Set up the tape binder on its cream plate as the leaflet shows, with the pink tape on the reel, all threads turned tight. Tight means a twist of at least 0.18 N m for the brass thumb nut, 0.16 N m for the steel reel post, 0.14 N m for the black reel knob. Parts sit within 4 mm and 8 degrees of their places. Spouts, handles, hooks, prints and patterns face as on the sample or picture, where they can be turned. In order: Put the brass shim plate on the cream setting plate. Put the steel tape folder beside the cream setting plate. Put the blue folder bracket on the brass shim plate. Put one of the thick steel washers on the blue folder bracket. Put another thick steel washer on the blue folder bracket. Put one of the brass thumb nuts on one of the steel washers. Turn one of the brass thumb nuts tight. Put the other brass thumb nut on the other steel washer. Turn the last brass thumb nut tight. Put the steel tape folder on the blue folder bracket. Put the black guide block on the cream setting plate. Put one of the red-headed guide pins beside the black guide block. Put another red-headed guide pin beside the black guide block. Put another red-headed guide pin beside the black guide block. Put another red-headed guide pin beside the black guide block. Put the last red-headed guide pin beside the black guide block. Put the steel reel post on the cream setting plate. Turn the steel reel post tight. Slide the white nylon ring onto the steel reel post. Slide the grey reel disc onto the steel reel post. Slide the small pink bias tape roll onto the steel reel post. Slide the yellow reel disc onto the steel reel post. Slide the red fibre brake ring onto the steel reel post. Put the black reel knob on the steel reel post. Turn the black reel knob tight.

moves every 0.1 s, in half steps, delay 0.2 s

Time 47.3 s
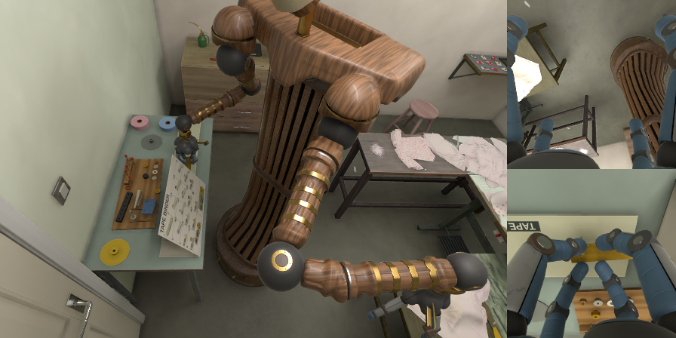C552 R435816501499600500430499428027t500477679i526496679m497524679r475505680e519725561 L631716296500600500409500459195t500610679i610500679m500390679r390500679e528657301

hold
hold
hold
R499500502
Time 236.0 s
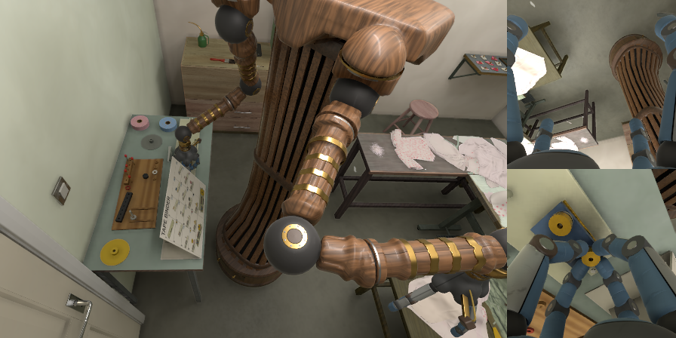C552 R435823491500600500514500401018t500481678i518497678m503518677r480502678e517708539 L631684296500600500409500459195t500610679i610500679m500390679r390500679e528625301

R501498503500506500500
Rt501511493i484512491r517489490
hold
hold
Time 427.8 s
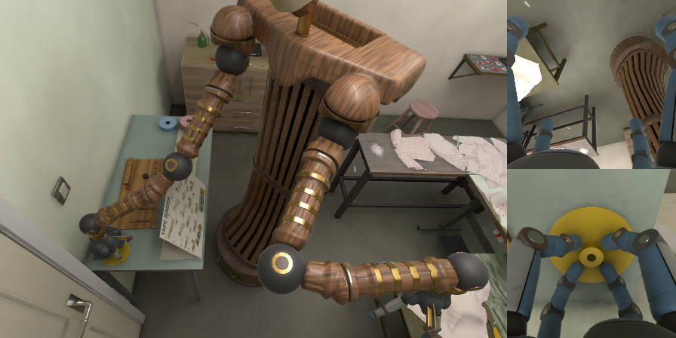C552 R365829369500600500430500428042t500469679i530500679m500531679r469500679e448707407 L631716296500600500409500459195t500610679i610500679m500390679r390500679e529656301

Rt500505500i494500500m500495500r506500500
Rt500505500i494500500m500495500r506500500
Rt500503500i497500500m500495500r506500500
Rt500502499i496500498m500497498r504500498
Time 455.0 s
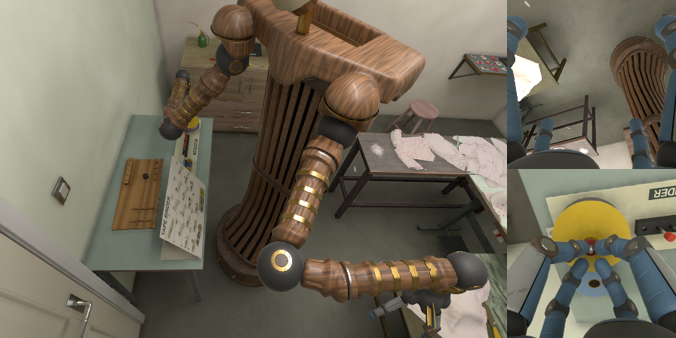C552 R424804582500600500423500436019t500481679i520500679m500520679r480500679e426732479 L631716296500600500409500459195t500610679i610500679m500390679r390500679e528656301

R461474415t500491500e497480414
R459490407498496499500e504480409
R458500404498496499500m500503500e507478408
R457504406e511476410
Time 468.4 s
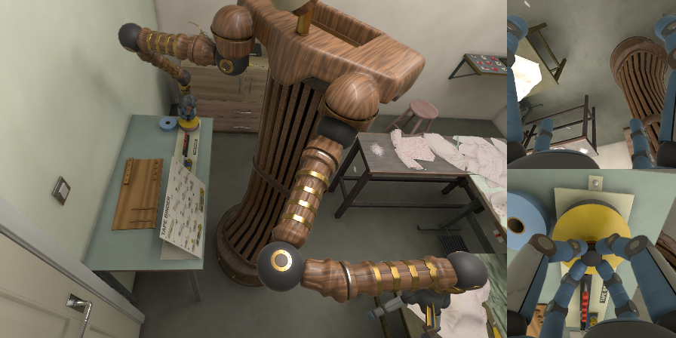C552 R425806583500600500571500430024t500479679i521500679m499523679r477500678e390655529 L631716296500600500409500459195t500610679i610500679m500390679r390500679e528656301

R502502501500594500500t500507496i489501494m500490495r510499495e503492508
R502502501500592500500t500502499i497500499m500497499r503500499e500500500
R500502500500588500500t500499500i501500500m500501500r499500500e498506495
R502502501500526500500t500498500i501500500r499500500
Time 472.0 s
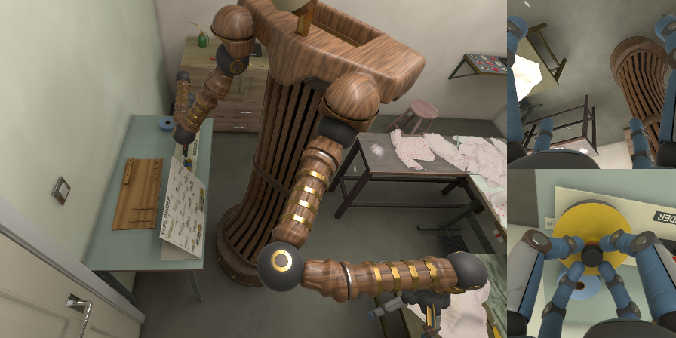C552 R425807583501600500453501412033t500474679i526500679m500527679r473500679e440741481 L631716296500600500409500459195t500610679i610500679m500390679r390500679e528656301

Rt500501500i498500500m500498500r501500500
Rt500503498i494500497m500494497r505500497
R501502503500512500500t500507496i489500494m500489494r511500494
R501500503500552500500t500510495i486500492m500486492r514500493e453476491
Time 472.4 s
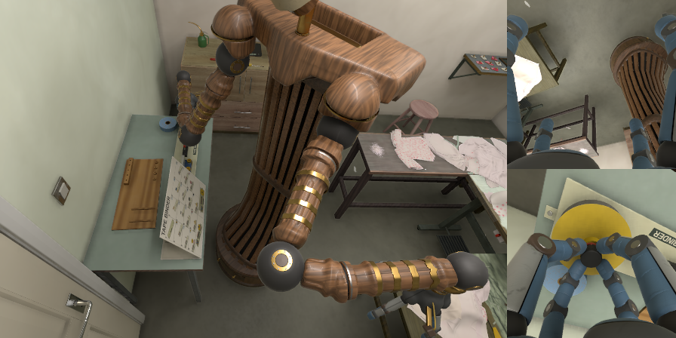C552 R425807583500600500468500405027t500477679i523500680m500523680r476500679e446744482 L631716296500600500409500459195t500610679i610500679m500390679r390500679e528656301

R501500503500590500500e420456486
R501500503500606500500t500508496i487501493e410446488
R501498503500608500500m498487493
R501498503501608498500i487502493e417438497
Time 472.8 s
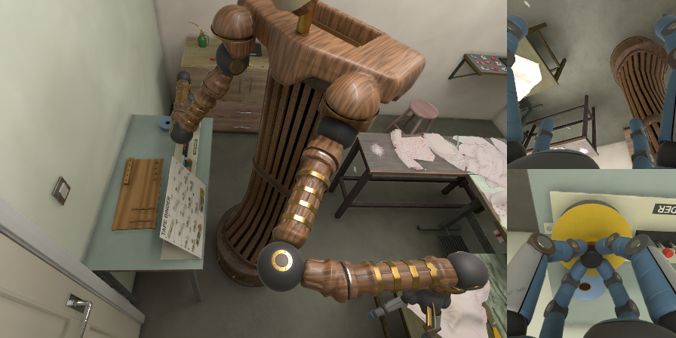C552 R425808583500600500428500430023t500479678i521499678m501521678r478501678e437739480 L631716296500600500409500459195t500610679i610500679m500390679r390500679e528656301

R501498503501608498500r511498494
R501498503500608500500e425432508
R501498503500608500500
R501498503499608497500e436430518
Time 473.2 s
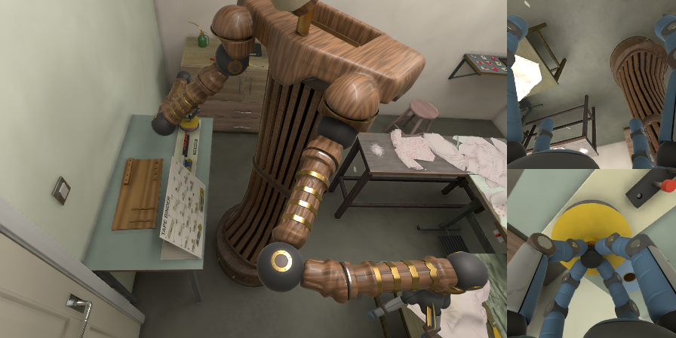C552 R425808583499600500400499506023t500479678i521499678m501521678r479500678e419726481 L631716296500600500409500459195t500610679i610500679m500390679r390500679e529656301

R501498503499608497500
R501498503501608498500e446430525
R502498501501608498500
R504498502500608500500i487503493m498488493e456430532
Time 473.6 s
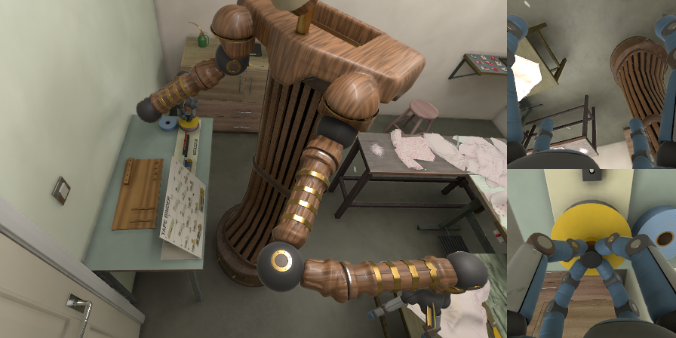C552 R425808583500600500437500578023t500479678i521499678m501521678r478500678e405712485 L631716296500600500409500459195t500610679i610500679m500390679r390500679e529656301

R503498504500608500500
R503498504500608500500e465434536
R502498501501608498500
R502498501499606497500e475436539
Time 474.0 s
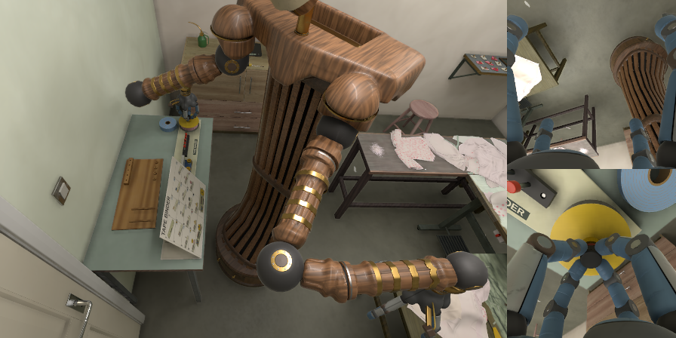C552 R425808583500600500515500599023t500479678i521499678m500521678r478500678e395697493 L631716296500600500409500459195t500610679i610500679m500390679r390500679e529656301

R504498502500606500500
R504498502500606500500e484442541
R502498501500604500500
R502498501500602500500e491446542
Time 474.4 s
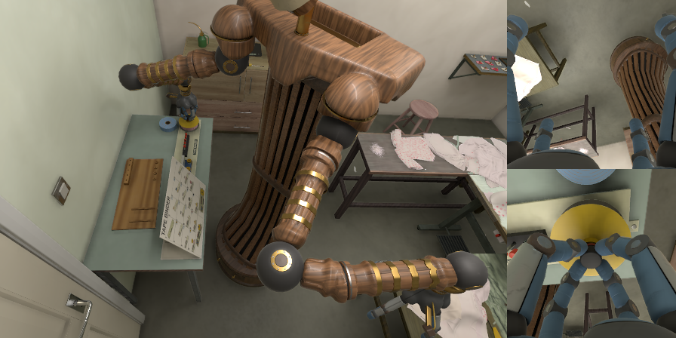C552 R425808583500600500583500556023t500479678i521500678m500521678r478500678e390683503 L631716297500600500409500459195t500610679i610500679m500390679r390500679e529656301

R502498501500602500500
R502498501500602500500e497450543
R502498501500602500500
R502498501498602499500e501452543
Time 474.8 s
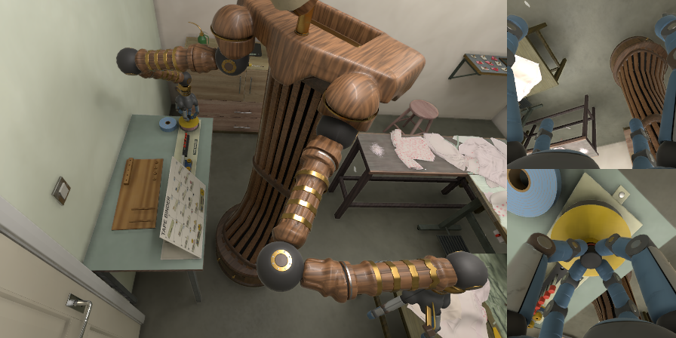C552 R425808583499600500598501481023t500479678i521500678m500521678r478500678e388672513 L631716296500600500409500459195t500610679i610500679m500390679r390500679e529656301

R502498501498602499500e504450546
R502498501500602500500
R502498501500602500500i489501494m499488494e509456542
R502498501500600500500t500503498i495500497m499494497r506499497
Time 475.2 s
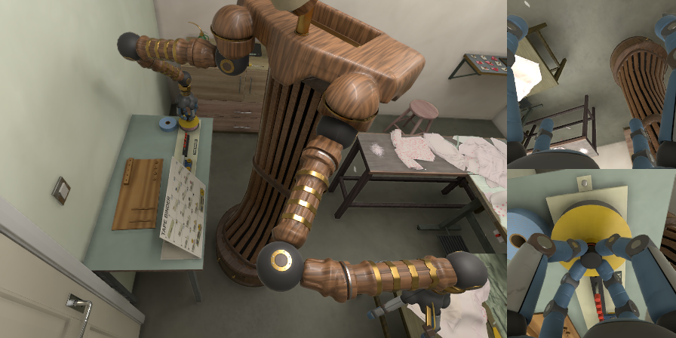C552 R425808583500600500555500417023t500479678i521500678m500522678r478500678e389661524 L631716297500600500409500459195t500610679i610500679m500390679r390500679e528656301

R502498501498598499500t500499500i500499500m500499500r500499500e516464545
R502498501498558499500i501500500m500501500r499500500
R502498501500478500500t500498500i501500500m500502500r498500500
R502498501500418500500t500498500i502501500r498500500
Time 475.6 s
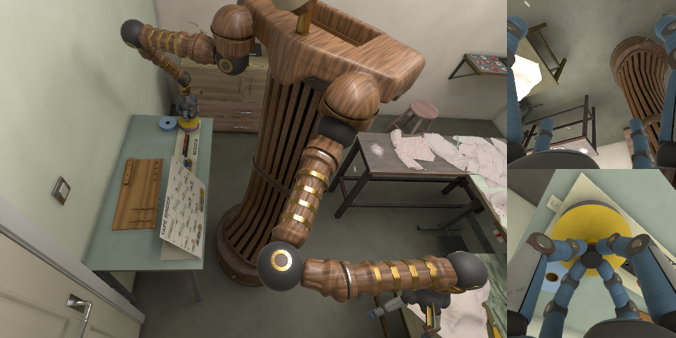C552 R425808583500600500486500401026t500478678i522500678m500523678r477500678e392653534 L631715296500600500409500459195t500610679i610500679m500390679r390500679e529656301

R500498500500398500500t500497500i503500500m500503500r497500500e483538447
R500500500500396500500t500495500i506499499m500505499r495500500
R504500500500396500500i505499500m500505500e490544448
R504498502499396502500t500496501m500503501r497500501
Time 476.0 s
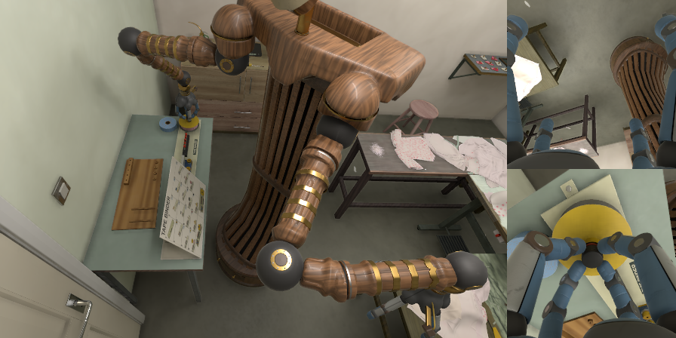C552 R424808583500600500543500410031t500475678i525501678m500526678r474500678e390658527 L630716296500600500409500459195t500610679i610500679m500390679r390500679e528656301

R504498502501398503500i502500501e495544451
R503500499502398501500e498546450
R503500499500398500500
R503500499500398500500e505550453
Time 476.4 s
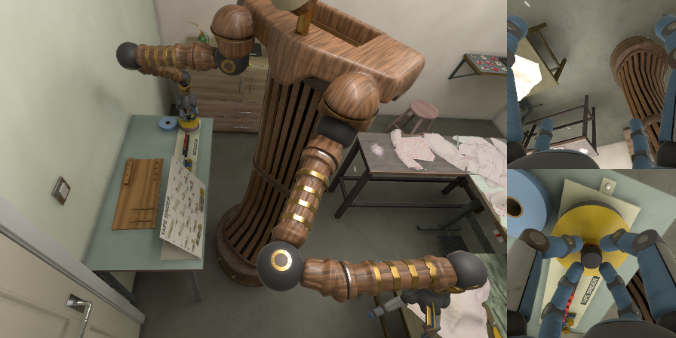C552 R425808583500600500595500468040t500471679i529500678m500530679r470500679e388668516 L631716297500600500409500459195t500610679i610500679m500390679r390500679e528656301

R502500501499396502500
R504500502499396502500e510550456
R504500502500398500500
R502498501500398500500e516552454
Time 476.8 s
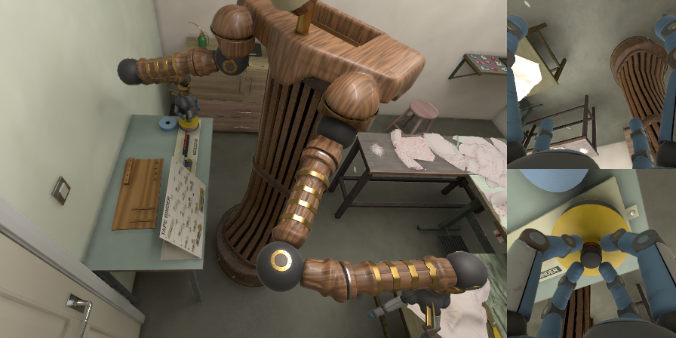C552 R425808583500600500589500545040t500470679i529500679m500530679r471500679e389679506 L631716296500600500409500459195t500610679i610500679m500390679r390500679e528656301

R502500501499396502500
R503500499499394502500e525560457
R503500499499392502500
R502498501499392502500e534562461
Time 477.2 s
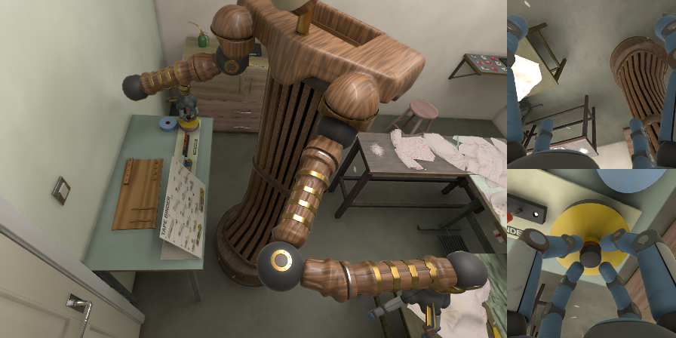C552 R425808583501600500529500596040t500470679i529500679m500530679r471500679e393691496 L631716296500600500409500459195t500610679i610500679m500390679r390500679e529656301

R504500502499392502500
R504500502501392503500e543562465
R504500502502392501500
R502500501500392500500e554564471
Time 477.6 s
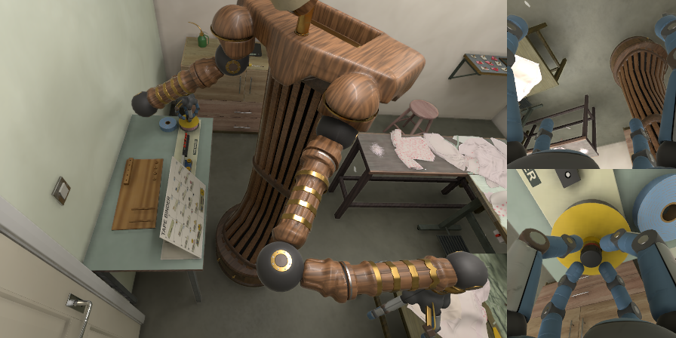C552 R425808583500600500449501586040t500470679i529500679m500530679r471500679e401706488 L631716296500600500409500459195t500610679i610500679m500390679r390500679e529656301

R502500501499392502500
R502500501499394502500e562564481
R502500501499394502500
R501500503499392502500e574560489
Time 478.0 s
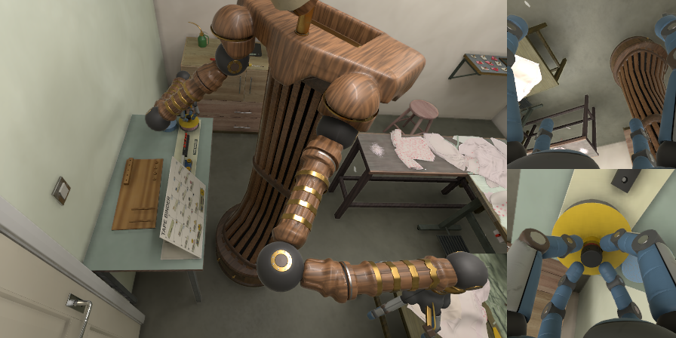C552 R425808583500600500404500529040t500470679i529500679m500530679r471500679e413721482 L631716296500600500409500459195t500610679i610500679m500390679r390500679e528656301

R504500502499392502500
R504500502499392502500t500501500m500498500r501500500e582556500
R502502501499392502500t500505500i496500500m500494500r505500500
R501500503499394502500e586548511
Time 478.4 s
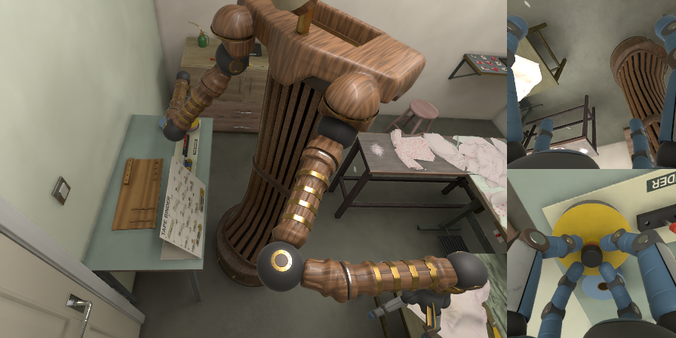C552 R425808583501600500420501440040t500470679i529500679m500530679r471500679e430735480 L631716296500600500409500459195t500610679i610500679m500390679r390500679e528656301

R504500502499426502500t500505500i495500500m500494500r505500500
R502500501499470502500t500505500i495500500m500495500r506500500
Rt500504500i495500500
Rt500501500i499500500m500498499r502500499
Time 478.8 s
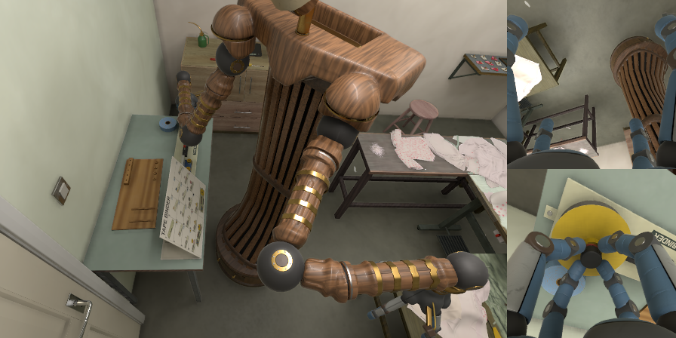C552 R425808583501600500472500404028t500476679i525500679m500524679r475500679e447745482 L631716296500600500409500459195t500610679i610500679m500390679r390500679e528656301

Rt500503497i496500497m500493496r506500496
R501500503500532500500t500507496i492500495m500488494r510500494e469486491
R501500503500576500500
R501498503500598500500t500507497i492500496m499488494r510500495e417454484
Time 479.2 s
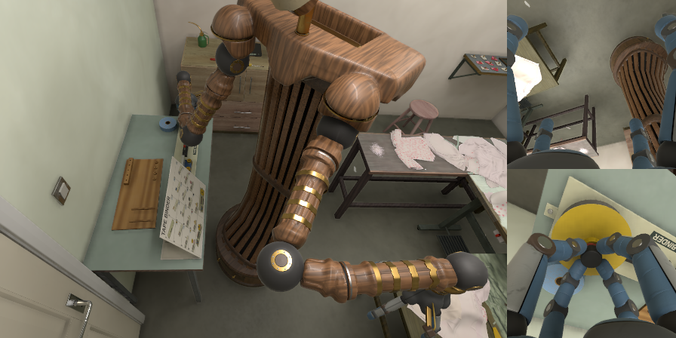C552 R425808583500600500469500405025t500478678i522500678m500522679r478500679e448745482 L631716296500600500409500459195t500610679i610500679m500390679r390500679e528656301

R501498503500602500500t500508496i490501495m498487493r511500494e410446488
R501498503501604498500t500509495i489501494m498486492r513499493
R502498501501604498500i488501494e421440497
R502498501501602498500
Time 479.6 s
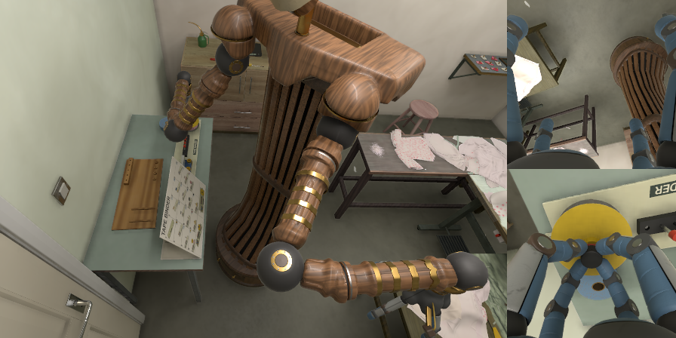C552 R425808583499600500413499450023t500479678i522499678m501521679r479500678e431736480 L631716296500600500409500459195t500610679i610500679m500390679r390500679e528657301

R501498503501602498500i489501495m498486493e429436508
R501498503501602498500
R501498503500604500500e438434519
R501498503500604500500
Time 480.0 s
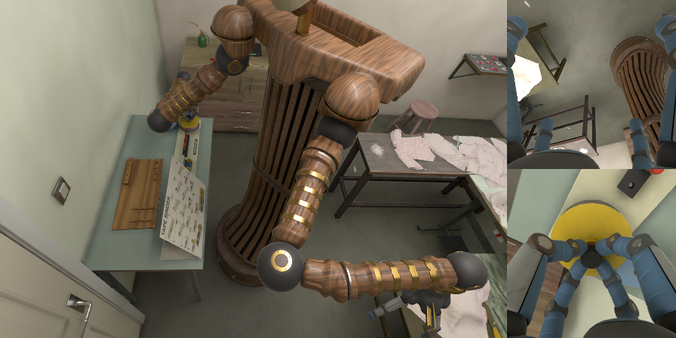C552 R425808583500600500404500527023t500479678i522500677m501521678r479500678e415723481 L631716296500600500409500459195t500610679i610500679m500390679r390500679e529656301

R501498503498602499500e448434524
R501498503499602497500
R502498501501602498500e457434528
R502498501500602500500
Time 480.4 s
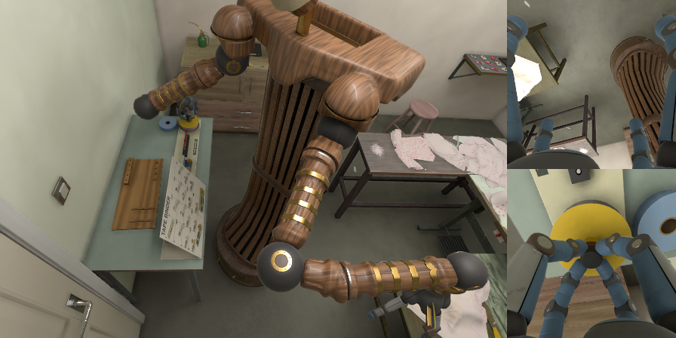C552 R425808583500600500452500588023t500479678i521500677m500521678r479500678e403708487 L631716296500600500409500459195t500610679i610500679m500390679r390500679e529656301

R502498501500602500500e466436534
R502498501500602500500
R504498502500604500500e475440537
R502498501498604499500
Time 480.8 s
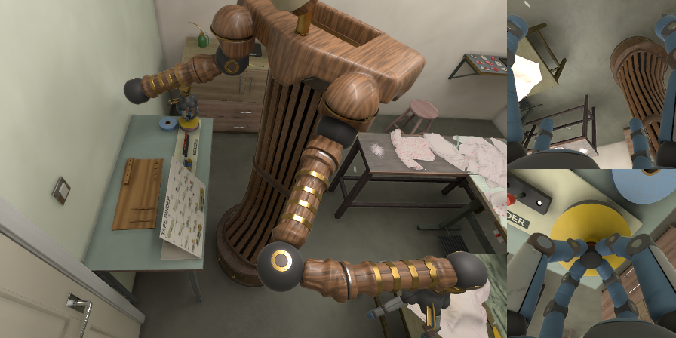C552 R425808583500600500528500596023t500479678i521500677m500521678r479499678e394694495 L631716296500600500409500459195t500610679i610500679m500390679r390500679e529656301

R502498501498602499500e483444540
R502498501501602498500e484442541
R502498501501602498500
R502498501500602500500e492448543
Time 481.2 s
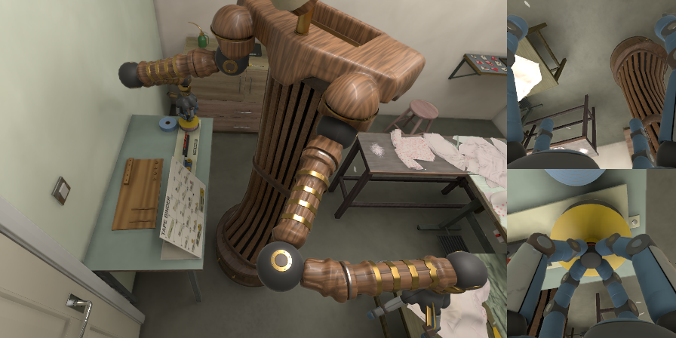C552 R425808583500600500583500556023t500479678i521500677m500521678r479499678e390682504 L631716296500600500409500459195t500610679i610500679m500390679r390500679e529656301

R502498501500602500500
R502498501500602500500e499452544
R502498501500602500500t500508496i491500495m498487493r511500494
R501498503500604500500t500504498i496500498m499494497r505500498e504452546
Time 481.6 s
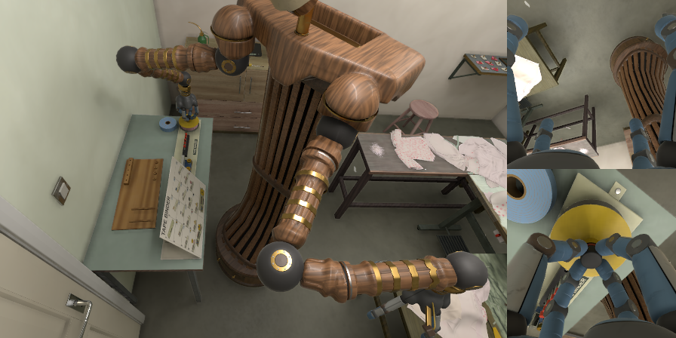C552 R425808583500600500596500471023t500479678i521500677m500521678r479500678e388670514 L631716296500600500409500459195t500610679i610500679m500390679r390500679e529656301

R501498503500600500500t500499500i501500500m501500500r499500500
R502498501500540500500m500501500
R502498501500458500500t500498500i502500500m500501500r499499500e495516478
R502500501500410500500t500498500i502500500m500502500r498499500
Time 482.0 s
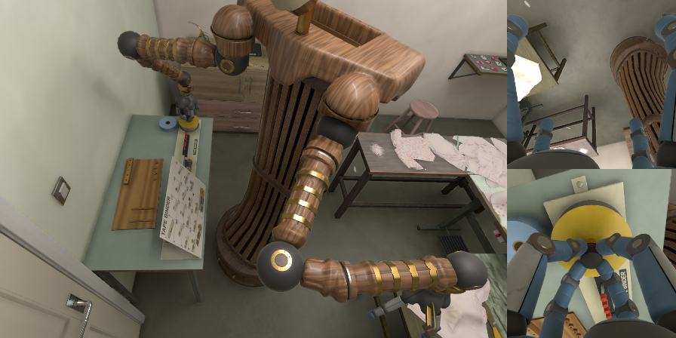C552 R425808583500600500552500415025t500478678i522500678m500523679r477500678e389660524 L631716297500600500409500459195t500610679i610500679m500390679r390500679e529656301

R503500499500398500500t500496500i504500500m501503499r497500499e495546451
R503498499500398500500t500495500i505500500m501506499r494501499
R502498501500400500500t500495500i505500500r495501500e499542455
R504500502499400502500t500497501i503500501
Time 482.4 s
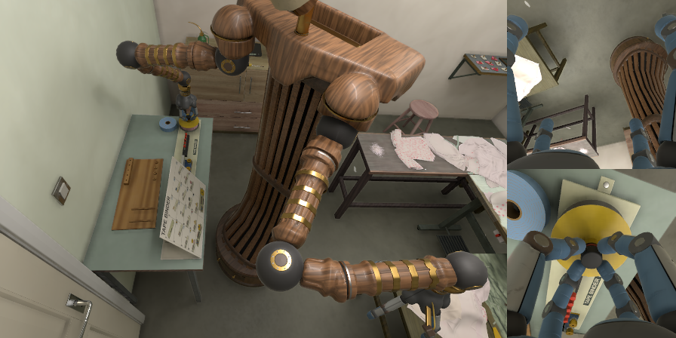C552 R425808583500600500593500464031t500475678i525500678m500525679r475499678e388667517 L630716296500600500409500459195t500610679i610500679m500390679r390500679e528656301

R504500502499400502500i502500501
R502500501502400501500m500500501e508552451
R503500499502400501500r500500501
R503500499499400502500e515552456
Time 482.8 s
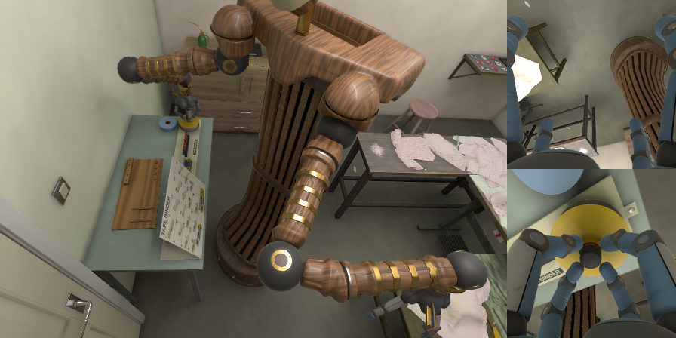C552 R425808583500600499595500531040t500471679i529500678m500530678r471500678e389678507 L631716297500600500409500459195t500610679i610500679m500390679r390500679e528656301

R502500501499400502500
R504500502500400500500e522554459
R504500502500398500500t500502500m500498500r502500500
R502498501499400502500t500505500i496500501m500494500r505500500e529556463
